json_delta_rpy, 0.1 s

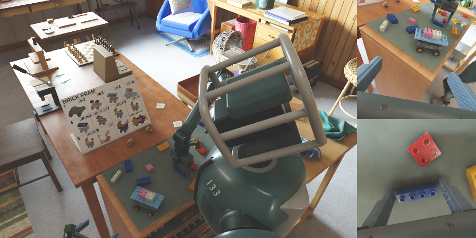R 226 -409 32, 1 0 -100, -75 67 0, 75. L 485 -21 149, -30 -84 -45, -94 34 0, 110. Base. Camera 169 450 1055, 6 -77 -64, -100 -7 -1

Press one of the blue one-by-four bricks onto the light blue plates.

{"right": {"position": {"x": 0.4, "y": -0.1, "z": -0.2}, "grip": 0.49}}
